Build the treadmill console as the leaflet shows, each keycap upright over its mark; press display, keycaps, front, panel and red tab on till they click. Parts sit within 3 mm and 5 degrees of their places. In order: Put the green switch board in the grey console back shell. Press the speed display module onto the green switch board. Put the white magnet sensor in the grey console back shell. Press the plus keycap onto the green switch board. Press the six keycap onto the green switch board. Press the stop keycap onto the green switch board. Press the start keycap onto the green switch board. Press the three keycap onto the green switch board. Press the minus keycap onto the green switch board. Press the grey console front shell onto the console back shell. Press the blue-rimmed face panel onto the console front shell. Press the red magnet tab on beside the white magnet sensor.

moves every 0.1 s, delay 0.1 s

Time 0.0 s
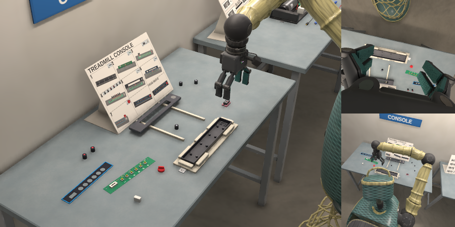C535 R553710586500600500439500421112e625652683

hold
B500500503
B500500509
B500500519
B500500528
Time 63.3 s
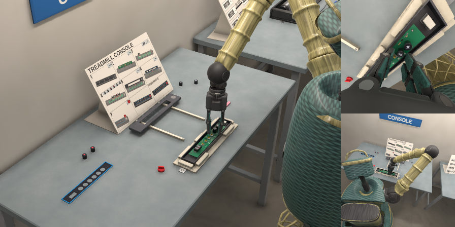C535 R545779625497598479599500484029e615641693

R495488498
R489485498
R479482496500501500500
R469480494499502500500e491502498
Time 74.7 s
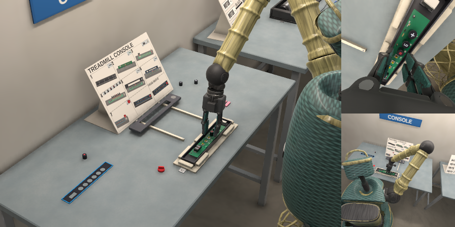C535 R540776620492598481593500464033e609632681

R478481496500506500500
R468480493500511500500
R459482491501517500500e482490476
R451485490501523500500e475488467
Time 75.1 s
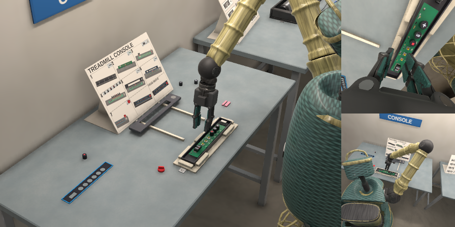C535 R526767617489598482586500449033e606628675

R447489490500528500500e469486456
R445492490500532500500
R445494489500534501500
R445496490500534501500
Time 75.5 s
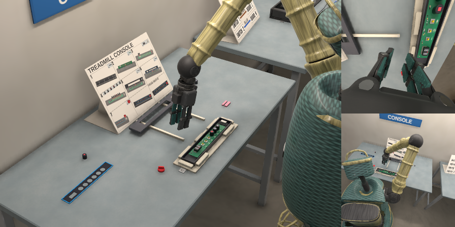C535 R506763614484598488559500419033e595624660

R445498491501535501500
R445499490501535501500
R445499489501535501500
R445500490501535501500
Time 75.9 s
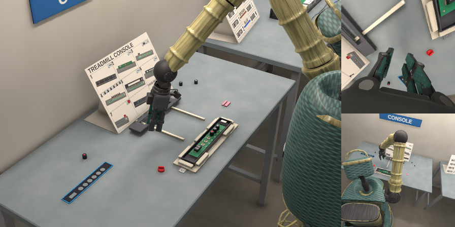C535 R482762609480598498511500401033e580622633

R445501491501535501500
R446502491500535501500
R446503491501535501500e465529452
R446504491501535501500e464535467
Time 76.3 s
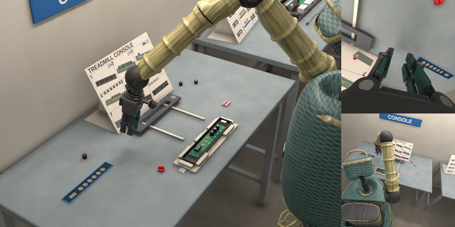C535 R458763605482598508459500409033e564629607

R446506490501533501500e463540483
R447508491501531501500e463544495
R450510491501528501500e464546504
R454511491501523501500e466548510
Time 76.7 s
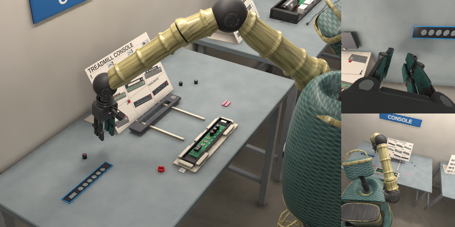C535 R435765600489598516421501439033e548647599

R461512494501517501500e471546513
R469513497500512501500e477541514
R477512499500507502500e483532513
R484511499e489522506
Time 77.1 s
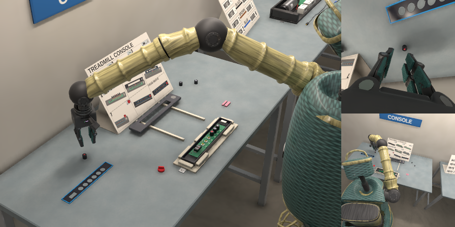C535 R419770598493598519409501460033e534667603

R491509499e493514501
R495507500
R498504500500500500500
R500502500
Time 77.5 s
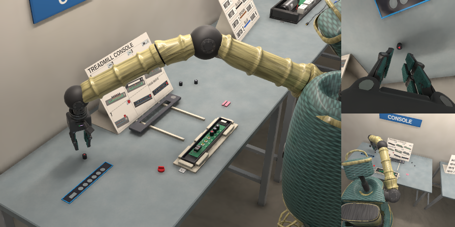C535 R415774597492598519408500460033e531675605

R500501500
hold
hold
R501510501
R502519503500501501500
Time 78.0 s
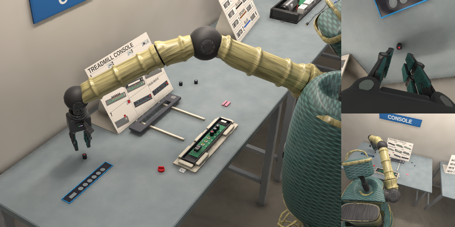C535 R415774597492598519408500460033e531675605

R501522503
R500518502
R501514500
R501510500
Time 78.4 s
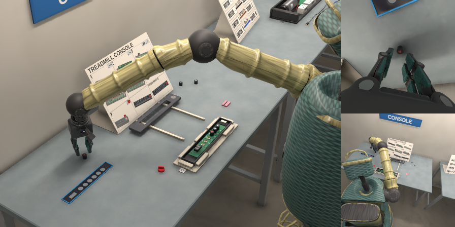C535 R415783598492598519408500461033e529679605

R500505500
hold
hold
hold
hold
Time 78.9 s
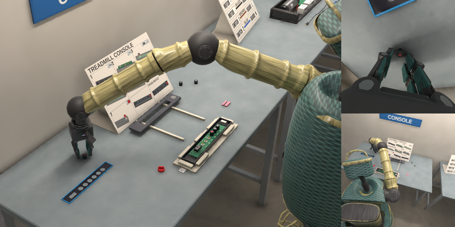C535 R415786598491598519408500461033e529680605

R500499500501500500466
hold
R500500500500500500500
hold
hold
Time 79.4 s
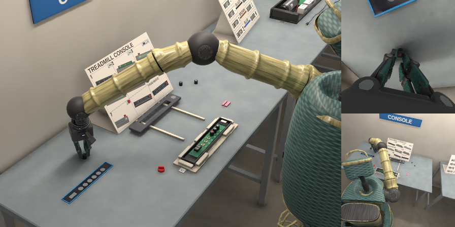C535 R415785598492598520408500461016e529680604

hold
hold
hold
R500497499
R501493500
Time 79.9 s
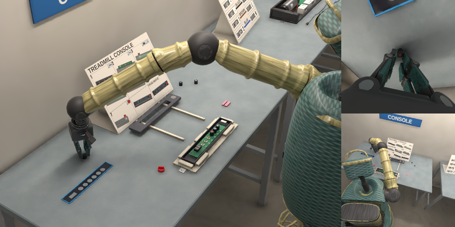C535 R415785598492598519408500461016e529680605

R504486500500499500500
R508480501500498500500
R515473502500494499500e513471509
R523469502500489499500e520461515
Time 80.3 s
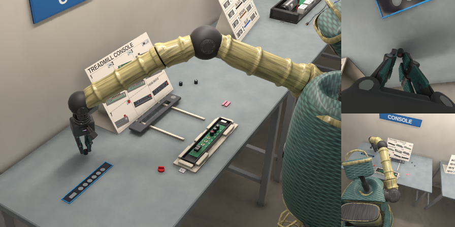C535 R419777599491598519410500457016e532671606

R534470503500483500500
R542474504499477499500
R548479506499472499500
R552485507500468499500e537458540
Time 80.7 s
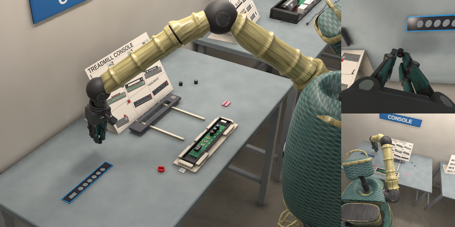C535 R433767600485598516425500434016e542655612

R555490506500466499500e537466546
R555493506499465498500
R555495506499465498500
R554497507500465498500
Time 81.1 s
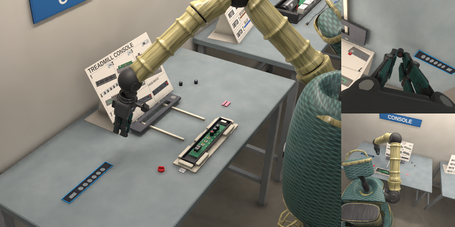C535 R457763603479598507467500406016e559639630

R555498507500465499500e534493556
R555499507499465499500e534500560
R555500507499465499500e534505559
R555502507500465498500e533511558
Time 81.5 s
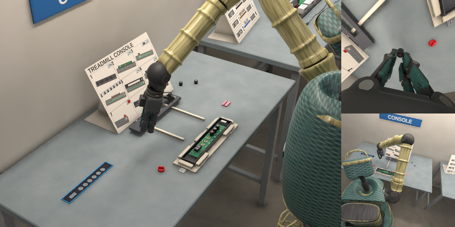C535 R481762606478598496519501402016e575634653

R554503507500465498500e532516557
R554504507500465499500e532519555
R555505507500466499500e532521552
R554507507500468499500e530523547
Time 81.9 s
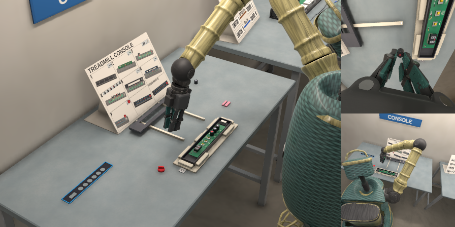C535 R505763608483598487566501425016e590639677

R550509506500472498500e527522539
R546510506500476498500e524520532
R540511505500482499500
R533512504500488499500
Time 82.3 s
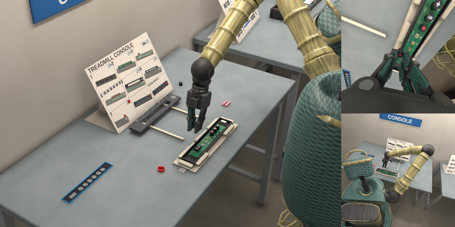C535 R526766611490598482590501456016e603647693

R523512503500493499500
R515511502
R509510501
R506507500
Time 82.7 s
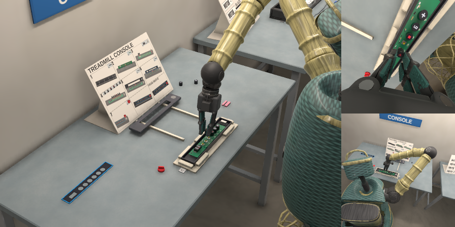C535 R535772612492598481593500464016e607650698

R503504500
R501502500
R500501500
hold
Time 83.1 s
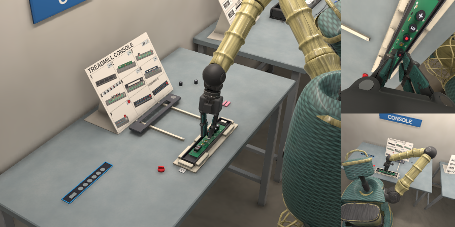C535 R537773612492598481593500463016e607650698

R499500499500499500500
hold
hold
R501502503
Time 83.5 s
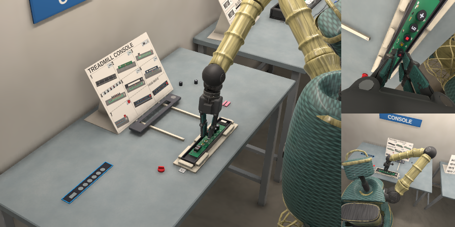C535 R536773612493598481593500464016e607650698

R502504505e503506506
R501505505
R501506504500501500500
R501505502
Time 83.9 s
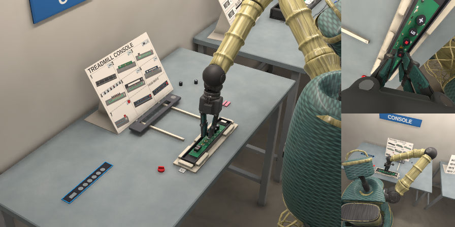C535 R537775614492598481593500464016e607652700

R501504501
R500504500
R500505500
R500505500
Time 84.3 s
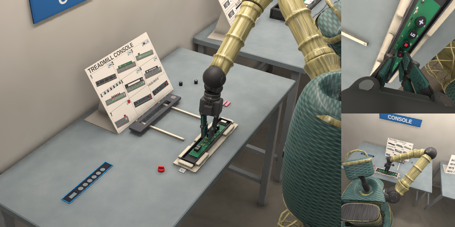C535 R537777615492598481593500464016e607653700

R500505500
R500505499
R500505499
hold
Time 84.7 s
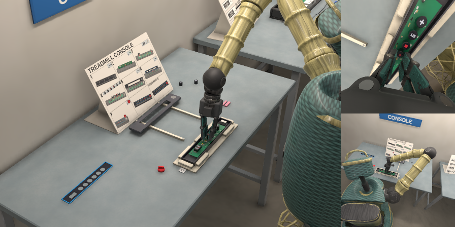C535 R537779615492598481593500464016e606653700

hold
R500502499
R500500499
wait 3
R500499500500500500513
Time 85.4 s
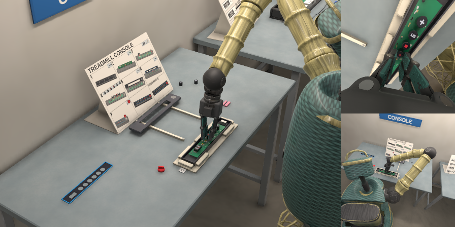C535 R537779614492598481593500463016e606653699

hold
hold
hold
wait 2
R500496500500500500504
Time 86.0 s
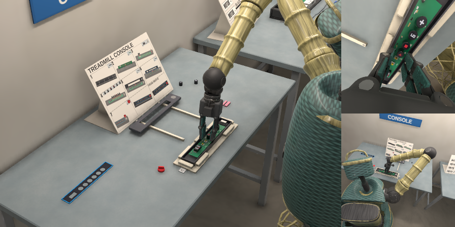C535 R537779615492598481593500463029e606653700

R500493501
R500488505500501500500
R499484512500503500500e520502510
R498480521500508500500
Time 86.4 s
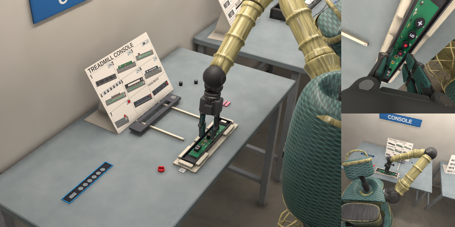C535 R537776616492598481593500463033e609652700

R498480529500513500500
R498482536500519500500
R498486540500525500500e537498508
R497490543500531500500e534495504
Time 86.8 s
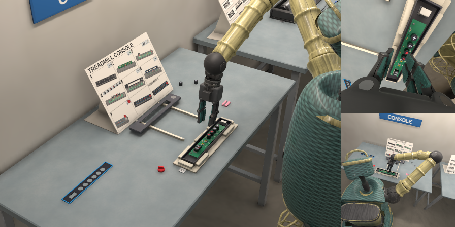C535 R536767628488598482584500446033e624652705

R497493544501534499500e529490498
R498494543501536499500e524487494
R498495541501536500500e520485491
R497497542501536500500e514482488
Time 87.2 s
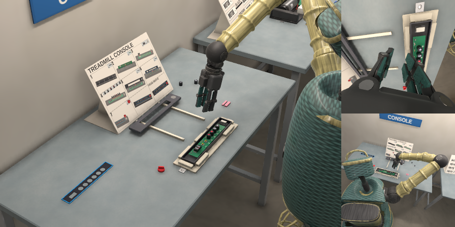C535 R535764647482598489548499412033e637650706

R497498542501536499500e508481485
R497498542502536499500e504480483
R498498542502537500500e501480482
R498498542501537500500e496479481
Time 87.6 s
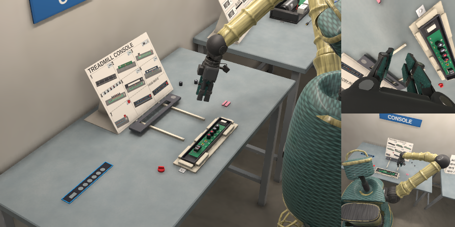C535 R535763666479598500496499400033e643643701

R498499542501536500500e491480481
R498501542501536499500e487482481
R498501542501536499500e484484482
R498501542502536500500e481486483
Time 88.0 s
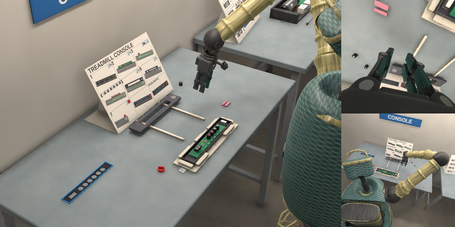C535 R534763684483598510444499417033e640636694

R498502542502536500500e479488484
R498503542501536500500e476492486
R498503542501536500500e475495488
R498504541501536499500e473498491
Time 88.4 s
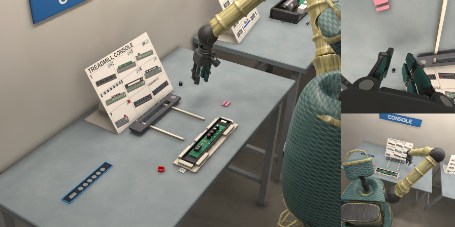C535 R533764703491598518409499458033e632631689

R498505541501534499500e472502494
R497507542501531500500e475505498
R498509541501527500500e478509502
R499510536501521500500e481511505
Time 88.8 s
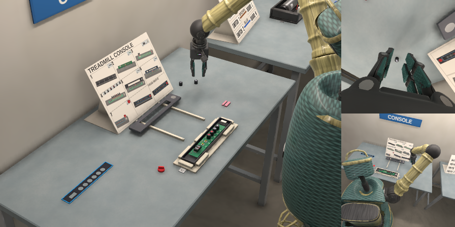C535 R533766722502598520400500509033e621633687

R499511531501515500500
R499511523501509500500
R499511516500504500500
R500509510
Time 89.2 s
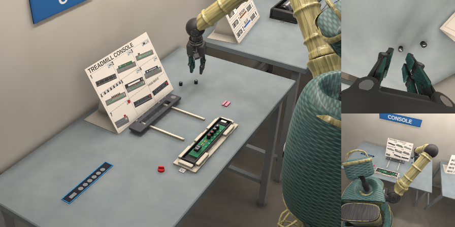C535 R532771735507598519406500533033e614638690

R501506505501500500500
R500503502
R500502500
hold
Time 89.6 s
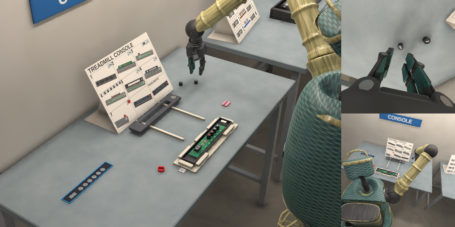C535 R532774739507598520406500534033e612640691

hold
hold
hold
hold
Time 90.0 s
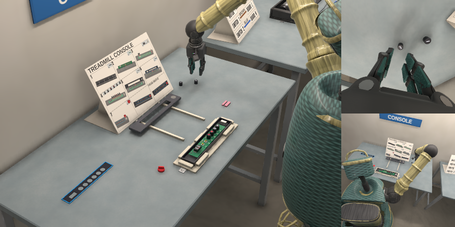C535 R532775739507598520406500534033e612640691

R500499499
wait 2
R501505499500510501500e495502499
R503510499500521501500e486503497
R503513499500526500500e480504494
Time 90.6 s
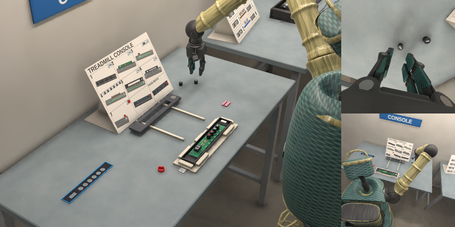C535 R533775739508598519408500539033e612640691

R502513499500526500500e479505494
R503514499500517500500e484506498
R502513499500506500500e491506502
R501511499
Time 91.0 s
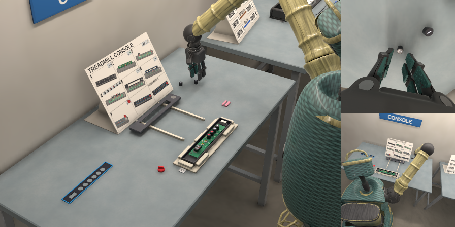C535 R534781738514598515427500568033e604642689

R499507499
R499503499
hold
hold
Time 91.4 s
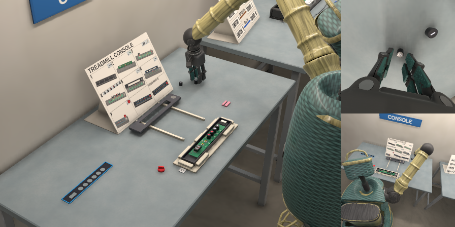C535 R534785738514598515427500568033e602644690

hold
hold
R501499500500500500466
hold
hold
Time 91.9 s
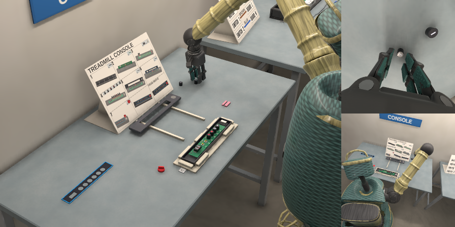C535 R534785738514598515427500568023e602644690

hold
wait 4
R500497499
R500493499
R500486496500499500500
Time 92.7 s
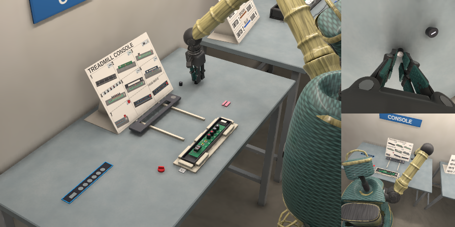C535 R534785738514598515427500568016e602644690

R500479491500497500500
R499473484500493500500e514484491
R499471477500488499500e518482490
R500473470500482499500
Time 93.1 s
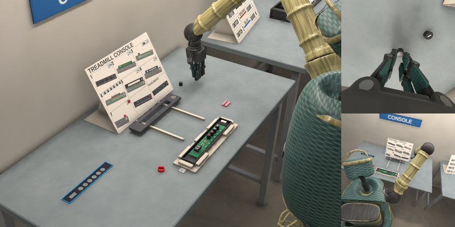C535 R534776735513598516423499564016e606638687

R500477465500476500500
R500482461499471500500e525485493
R500486460499468500500e526489499
R500491461499466500500e525493501
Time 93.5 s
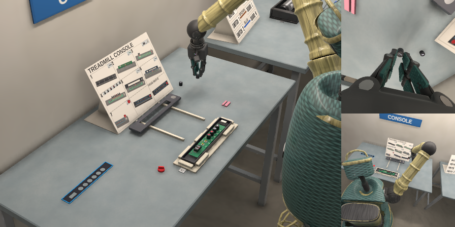C535 R534766720507598520406500534016e616630682

R499494461499466500500e523496504
R499495460500466500500e522500507
R499495461500465500500e522502509
R500497461499465500500e521505511
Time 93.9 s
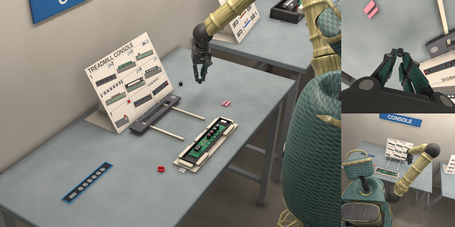C535 R533763703496598521402500482016e626627682

R500498460499466500500e519507513
R499498460499466500500e517509515
R499498460499465500500e515512517
R500498460499465500500e513514518
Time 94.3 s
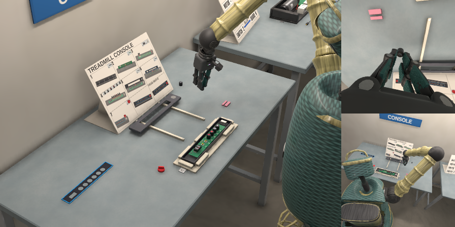C535 R533762685487598516424500435016e633630687

R500499461499465500500e510515518
R500500461499465500500e506517518
R500501460499466500500e503519519
R500501460499466500500e499519518
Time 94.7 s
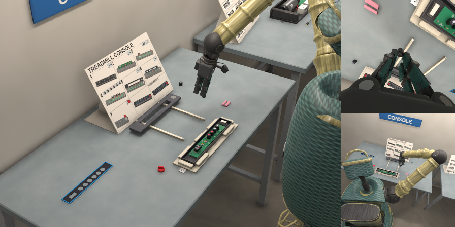C535 R533761668480598507468501405016e637635694

R500502460499465500500e495519517
R500502460499465500500e491519516
R500503460499465500500e487519514
R500503460499465500500e483518511
